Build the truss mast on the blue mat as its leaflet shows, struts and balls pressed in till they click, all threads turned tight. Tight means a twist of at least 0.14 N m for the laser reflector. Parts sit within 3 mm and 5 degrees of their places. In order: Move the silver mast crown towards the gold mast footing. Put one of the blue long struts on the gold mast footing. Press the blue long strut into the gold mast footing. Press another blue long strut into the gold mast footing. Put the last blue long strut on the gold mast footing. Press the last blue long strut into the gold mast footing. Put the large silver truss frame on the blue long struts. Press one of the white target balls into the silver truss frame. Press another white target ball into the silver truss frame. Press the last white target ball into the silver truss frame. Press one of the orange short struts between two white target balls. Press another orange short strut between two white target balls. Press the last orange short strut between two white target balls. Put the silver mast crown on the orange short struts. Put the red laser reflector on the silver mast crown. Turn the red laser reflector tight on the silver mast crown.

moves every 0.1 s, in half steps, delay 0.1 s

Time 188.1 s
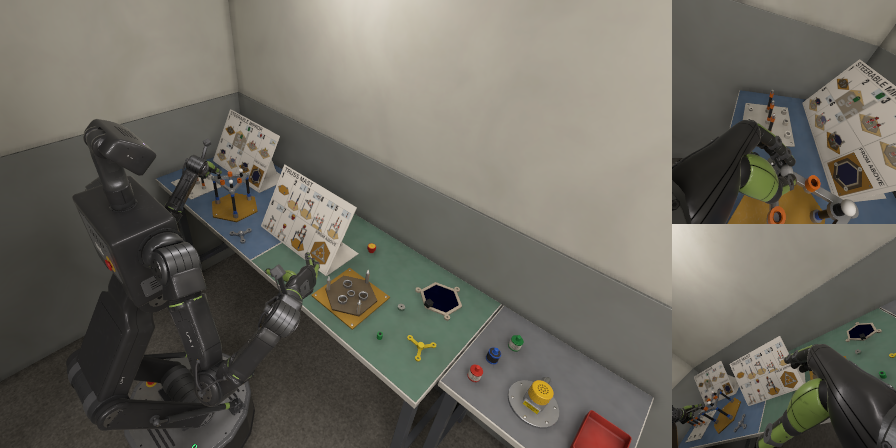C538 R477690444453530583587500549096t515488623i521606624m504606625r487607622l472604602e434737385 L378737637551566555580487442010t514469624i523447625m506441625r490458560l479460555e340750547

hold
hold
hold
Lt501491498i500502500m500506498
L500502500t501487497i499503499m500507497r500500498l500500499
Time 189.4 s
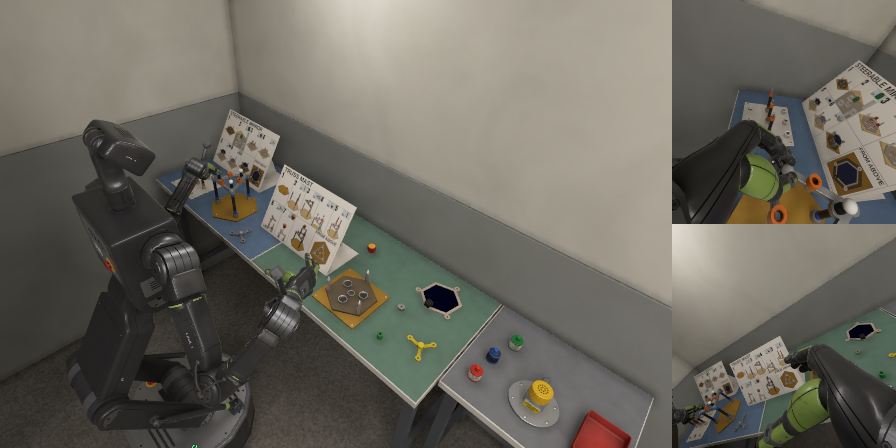C538 R477690444453530583587500549096t515488623i521606624m504606625r487607622l472604602e434737385 L379738637552565556580487441007t517467624i524447625m506443625r490457556l478458551e338751546

Lt500482494i497508497m500509496
hold
L500520502
L500514502
L500506500
L500498500
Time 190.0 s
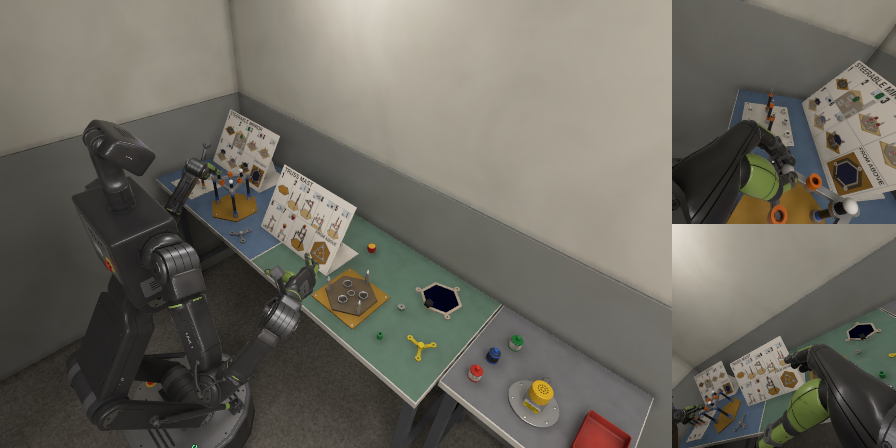C538 R477690444453530583587500549096t515488623i521606624m504606625r487607622l472604602e434737385 L379738637551565556580487442007t517467624i524447625m507442625r490457556l478459551e338751547

L500492500
L500492500
hold
hold
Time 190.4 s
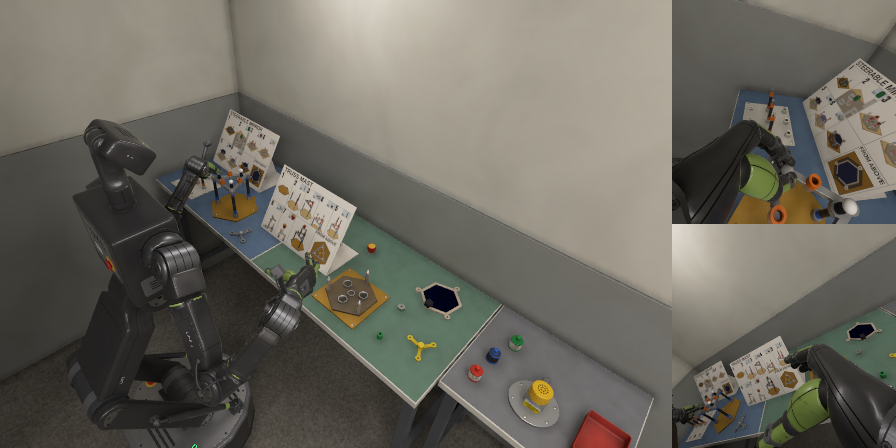C538 R477690444453530583587500549096t515488623i521606624m504606625r487607622l472604602e434737385 L379737637551566555580487442007t516467624i523447625m507442625r490457556l478459551e339750547

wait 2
L498500500t501487496i499505498m499507497
L498504500t500495499i500502499m500503499
Lt500501500i500499500m500499500
Lt500503500i500497500m501497500
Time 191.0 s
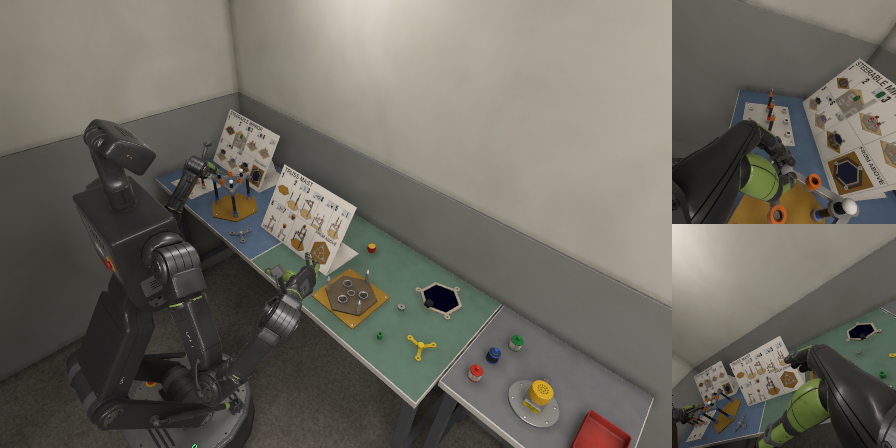C538 R477690444453530583587500549096t515488623i521606624m504606625r487607622l472604602e434737385 L379738637551566555580487442009t516468625i524447625m506441626r490457556l478459551e339750547

Lt500505500i499495500m500495500
Lt500513500i501483500m500487500r500500502l501501504
Lt500508500i501480500m500488500r500502506l500501503
Lt499504500i500488500m500493500r500501505l501502506
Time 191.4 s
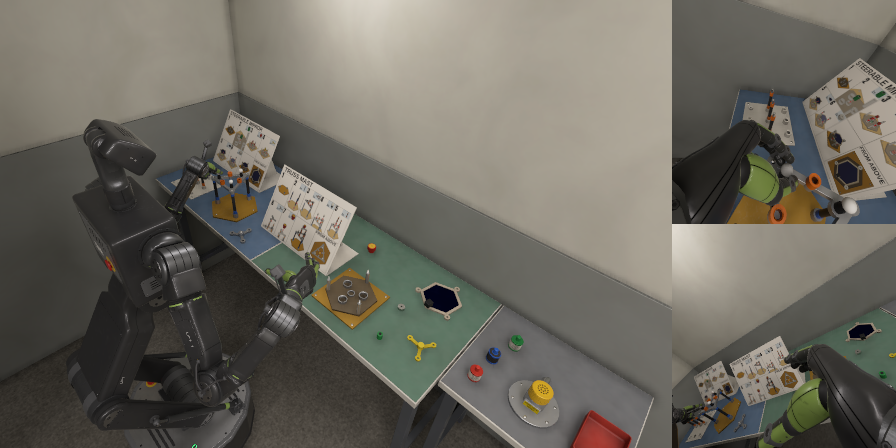C538 R477690444453530583587500549096t515488623i521606624m504606625r487607622l472604602e434737385 L379738637551566555580487442033t516478625i524431625m507429626r490458559l478459553e339750547

Li499497500l500501503
Lt499496500i500502500m500503500r500501505l501501505
L491490491t500495499i500501500m500502499
L478474480t501490498i500502499m500504498r500501502l501500501
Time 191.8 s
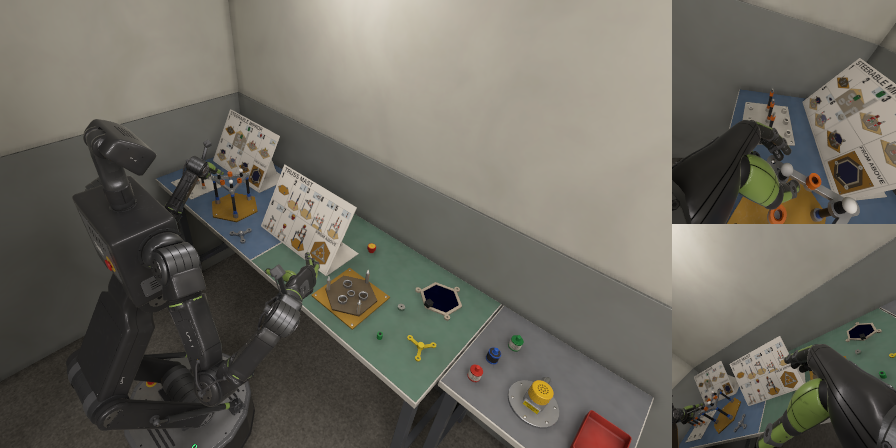C538 R477690444453530583587500549096t515488623i521606624m504606625r487607622l472604602e434737385 L379738637551566555580487442033t515476625i524428625m507429626r490459564l478461558e339750547

L463468483t500499500i500501500m500501500r500500501l500500501
L452470496502498500500t500495499i500503499m500503499r500500499l500500499
L444488521504496502500t501491498i499505499m499505499r500500497l500500498e467498511
L438512545506494504500t500503501i500500501m500500501r501500500l501500500e459498509
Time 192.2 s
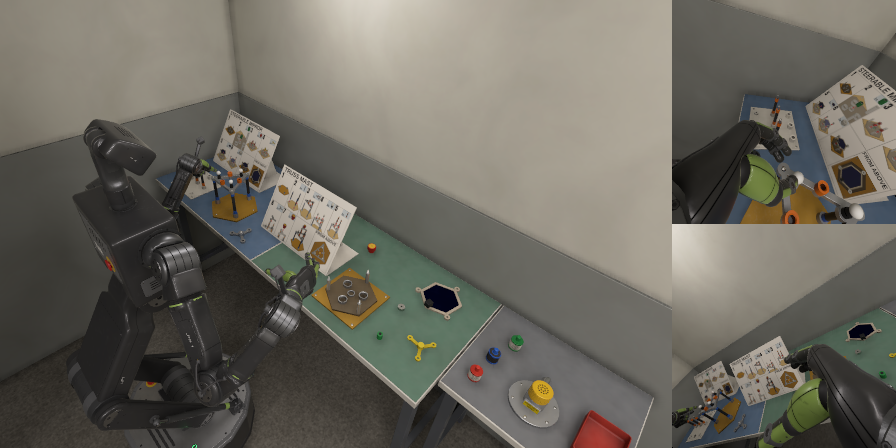C538 R477690444453530583587500549096t515488623i521606624m504606625r487607622l472604602e434737385 L369732636550566557581488443021t516468623i523432624m506433624r490460564l478461558e335750548

L437536559508492505500i500500501m500498501r500500502e458502498
L443552557508492505500r500500502e463504491
L445560554508492505500l500500501
L445560552508492505500
